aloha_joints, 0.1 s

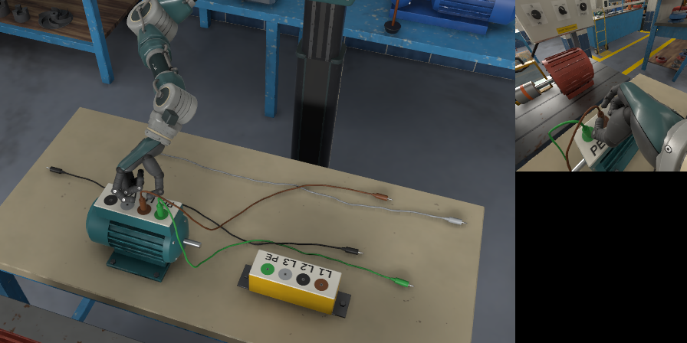R joints 49 41 -54 86 13 -64 120, 725 -233 196, 59 33 -74, 49 -87 0, 11, tips 17 28 106, 17 65 108, 7 42 70, -10 41 62, -22 40 56. Torso joints 845. Base. Camera 1405 206 1163, -64 -18 -75, -27 96 0
[0.864, 0.709, -0.943, 1.497, 0.229, -1.111, 2.094, 0.11, 0.017, 0.028, 0.106, 0.017, 0.065, 0.108, 0.007, 0.042, 0.070, -0.010, 0.041, 0.062, -0.022, 0.040, 0.056, 0.845, 0.000, 0.000, 0.000]

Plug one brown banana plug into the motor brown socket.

[0.876, 0.711, -0.937, 1.507, 0.242, -1.129, 2.082, 0.13, 0.017, 0.028, 0.106, 0.017, 0.066, 0.108, 0.007, 0.043, 0.074, -0.010, 0.041, 0.064, -0.022, 0.040, 0.058, 0.845, 0.000, 0.000, 0.000]
